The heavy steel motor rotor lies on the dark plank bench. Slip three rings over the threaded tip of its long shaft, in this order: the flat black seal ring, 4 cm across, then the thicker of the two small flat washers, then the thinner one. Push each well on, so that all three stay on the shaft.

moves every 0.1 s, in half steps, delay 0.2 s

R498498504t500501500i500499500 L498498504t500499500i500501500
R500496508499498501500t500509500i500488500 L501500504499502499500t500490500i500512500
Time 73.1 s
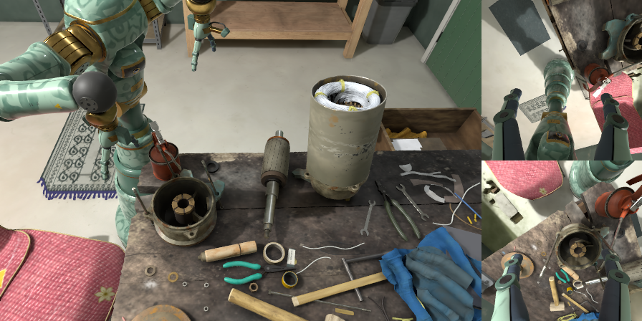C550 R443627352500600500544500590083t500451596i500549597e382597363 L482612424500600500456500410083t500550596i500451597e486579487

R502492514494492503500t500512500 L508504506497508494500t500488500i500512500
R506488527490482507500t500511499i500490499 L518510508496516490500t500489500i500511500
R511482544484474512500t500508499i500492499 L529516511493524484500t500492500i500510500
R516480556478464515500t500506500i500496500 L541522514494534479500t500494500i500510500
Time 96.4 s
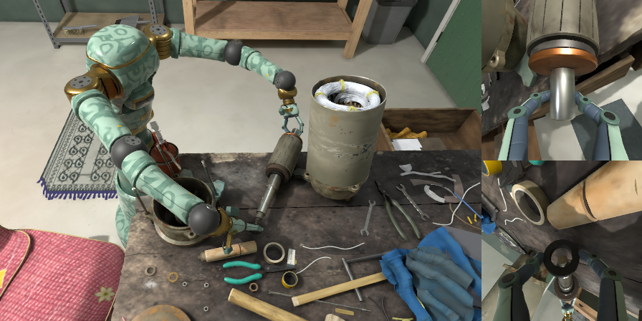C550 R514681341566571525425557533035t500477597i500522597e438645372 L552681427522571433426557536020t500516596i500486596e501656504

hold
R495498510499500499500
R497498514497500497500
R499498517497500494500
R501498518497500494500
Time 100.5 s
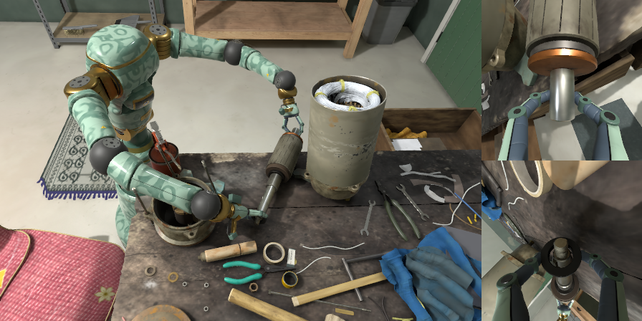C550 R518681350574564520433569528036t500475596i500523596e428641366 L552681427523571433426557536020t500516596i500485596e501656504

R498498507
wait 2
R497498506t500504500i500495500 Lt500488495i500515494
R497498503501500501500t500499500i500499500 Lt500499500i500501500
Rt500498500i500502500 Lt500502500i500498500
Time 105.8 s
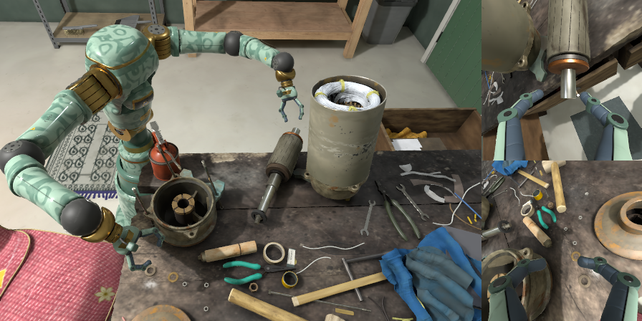C550 R461662314570571488457528414030t500479584i500520585e384637360 L549669433522571433427557536040t500526596i500475597e501651511

R457568518467488503500
R470548517476492503500
R483528514486496502500
R491512508493498501500
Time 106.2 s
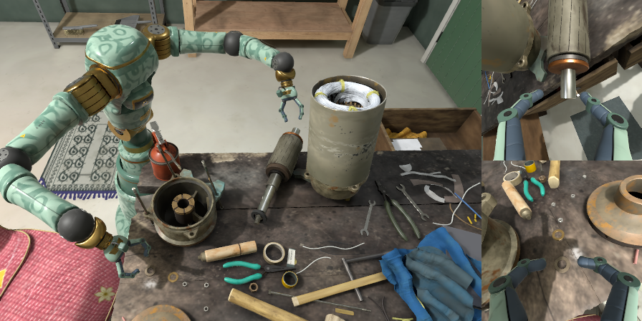C550 R451679317570568479467505406030t500479584i500520585e370648363 L549669433522571433427557536040t500526596i500475597e501651511

hold
hold
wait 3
R501496504
hold
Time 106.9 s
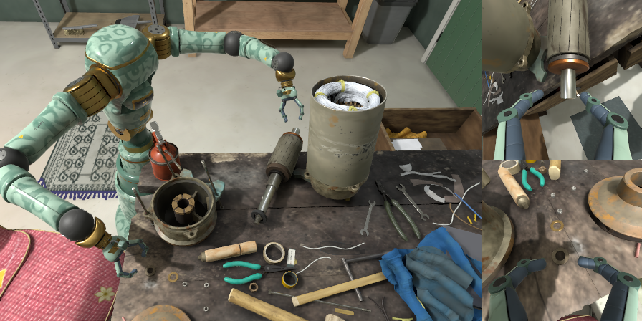C550 R449681318570567477468500405030t500479584i500520585e367650364 L549669433522571433427557536040t500526596i500475597e501651511

R501496504
R500496503
hold
R500498503t500498500i500502500
R503504503
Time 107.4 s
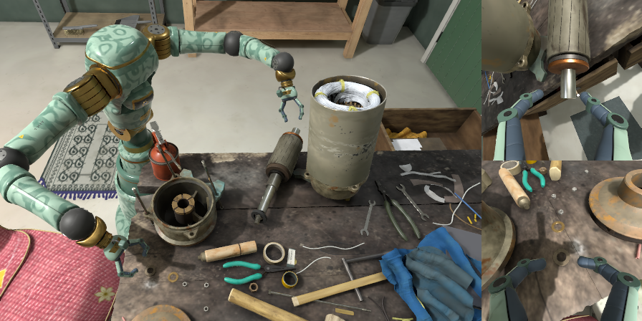C550 R450681318570567477468500405030t500479584i500520585e367649364 L549669433522571433427557536040t500526596i500475597e501651511

R506514500t500498500
R511524498
R516530499
R514528501
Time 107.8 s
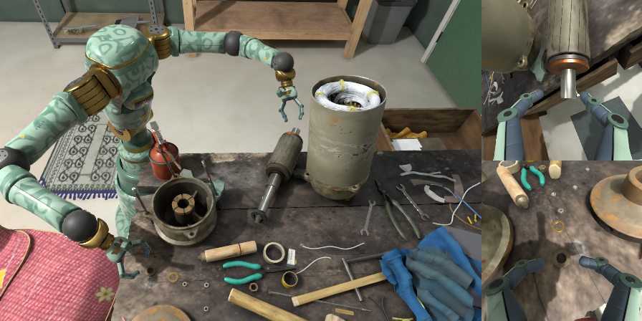C550 R451683318570567477468500405034t500477584i500522585e368649364 L549669433522571433427557536040t500526596i500475597e501651511

R507524502
R501514501
R500508503
hold
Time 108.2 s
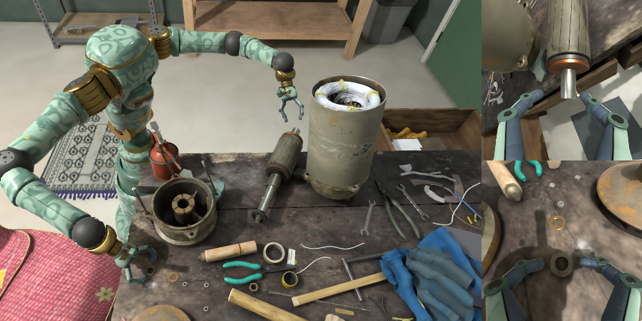C550 R454690317570567477468500405034t500477584i500522585e372648362 L549669433522571433427557536040t500526596i500475597e501651511

hold
hold
R497498503
R497500503
R497502503
